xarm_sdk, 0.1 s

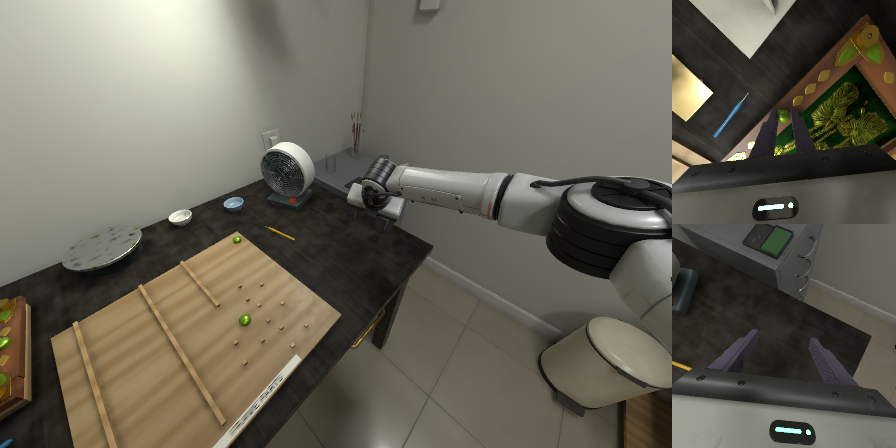R 689 -21 87, 52 0 -85, -22 -97 -14, 96. L 37 713 54, -1 0 -100, -28 96 0, 25. Base. Camera 154 12 526, 75 10 -65, 14 -99 0
right.set_servo_cartesian([688.6, -21.0, 86.9, -170.9, -30.4, -17.2])
right.set_gripper_position(638)
left.set_servo_cartesian([37.0, 712.6, 54.2, 179.9, -0.3, -163.6])
left.set_gripper_position(164)
base.move(0.0, 0.0, 0.0)

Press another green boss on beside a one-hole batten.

right.set_servo_cartesian([688.6, -21.5, 86.4, -170.9, -30.4, -17.3])
left.set_servo_cartesian([37.9, 712.8, 57.2, 180.0, 0.2, -163.6])
left.set_gripper_position(264)
